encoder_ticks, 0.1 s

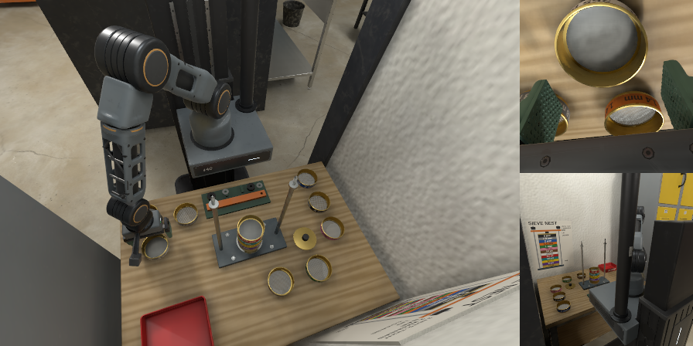R joints 43 37 119 0 25 -41, 344 -262 59, 0 1 -100, -4 -100 -1, 94. Torso joints 486. Base. Camera 689 -90 807, -52 25 -82, 33 94 8
2535,2467,3401,2053,2327,1582,94,486,0,0,2048

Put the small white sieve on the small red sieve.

2525,2478,3385,2053,2333,1592,94,486,0,0,2048
